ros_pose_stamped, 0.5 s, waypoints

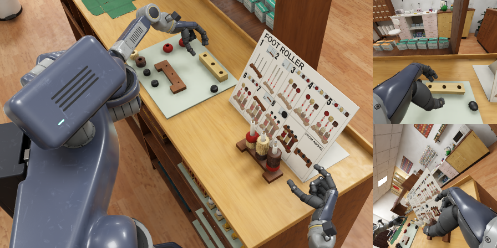R 533 30 1022, -36 93 -1, 93 36 0, 50, tips 15 3 124, 15 91 125, 6 44 75, -10 40 66, -21 39 60. L 345 672 977, 34 -38 -86, -74 -67 1, 54, tips 15 -12 125, 23 -81 125, 6 -81 125, -10 -41 66, -21 -39 60. Base. Camera 231 -490 1972, 1 63 -78, 99 -14 -10
right_pose: {position: {x: 0.5333, y: 0.0295, z: 1.0221}, orientation: {x: -0.401, y: -0.585, z: -0.397, w: 0.583}}
right_gripper: {position: 0.0497}
right_thumb: {thumb_x: 0.0153, thumb_y: 0.0026, thumb_z: 0.1243}
right_index: {index_x: 0.0155, index_y: 0.0909, index_z: 0.1252}
right_middle: {middle_x: 0.0061, middle_y: 0.0435, middle_z: 0.0747}
right_ring: {ring_x: -0.0097, ring_y: 0.0401, ring_z: 0.0664}
right_little: {little_x: -0.0213, little_y: 0.0390, little_z: 0.0601}
left_pose: {position: {x: 0.3449, y: 0.6715, z: 0.9771}, orientation: {x: 0.883, y: -0.389, z: 0.239, w: 0.109}}
left_gripper: {position: 0.0537}
left_thumb: {thumb_x: 0.0151, thumb_y: -0.0124, thumb_z: 0.1247}
left_index: {index_x: 0.0234, index_y: -0.0812, index_z: 0.1254}
left_middle: {middle_x: 0.0059, middle_y: -0.0810, middle_z: 0.1254}
left_ring: {ring_x: -0.0098, ring_y: -0.0405, ring_z: 0.0658}
left_little: {little_x: -0.0210, little_y: -0.0390, little_z: 0.0598}
base: {forward: 0.0000, left: 0.0000, turn_left: 0.000}

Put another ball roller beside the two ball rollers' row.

right_pose: {position: {x: 0.5328, y: 0.0295, z: 1.0225}, orientation: {x: -0.401, y: -0.585, z: -0.397, w: 0.583}}
right_middle: {middle_x: 0.0063, middle_y: 0.0435, middle_z: 0.0748}
right_ring: {ring_x: -0.0097, ring_y: 0.0403, ring_z: 0.0657}
right_little: {little_x: -0.0206, little_y: 0.0392, little_z: 0.0593}
left_pose: {position: {x: 0.3038, y: 0.8087, z: 0.9521}, orientation: {x: 0.957, y: -0.129, z: 0.257, w: 0.036}}
left_thumb: {thumb_x: 0.0150, thumb_y: -0.0124, thumb_z: 0.1247}
left_index: {index_x: 0.0234, index_y: -0.0814, index_z: 0.1254}
left_little: {little_x: -0.0207, little_y: -0.0390, little_z: 0.0599}
base: {forward: 0.0000, left: -0.0005, turn_left: -0.001}
